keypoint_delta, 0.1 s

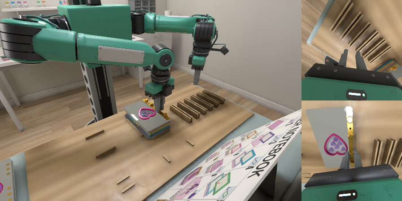R 33 376 518, 0 100 0, 72 0 70, 13. L 208 328 666, 0 100 -1, -38 -1 -93, 24. Base. Camera 449, 0 55 84, 100 0 0

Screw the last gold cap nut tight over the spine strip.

R500500501505500516496500481 L500500500 B500500500
